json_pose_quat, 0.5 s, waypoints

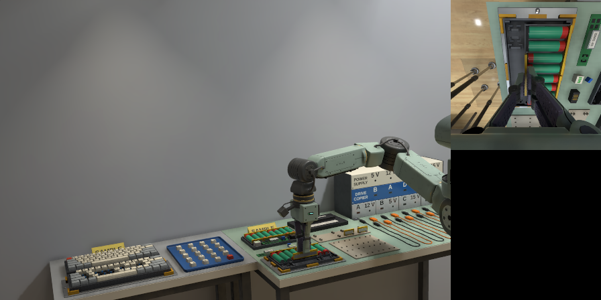R 601 257 853, 0 0 -100, 97 -26 0, 3. Camera -548 1328 1453, 81 -56 -18, -58 -82 -6
{"arm": {"position": [0.601, 0.257, 0.853], "rotation": [0.000, -0.793, -0.610, -0.001], "gripper": 0.003}}

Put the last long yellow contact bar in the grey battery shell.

{"arm": {"position": [0.603, 0.256, 0.849], "rotation": [-0.001, -0.796, -0.606, 0.001], "gripper": 0.000}}
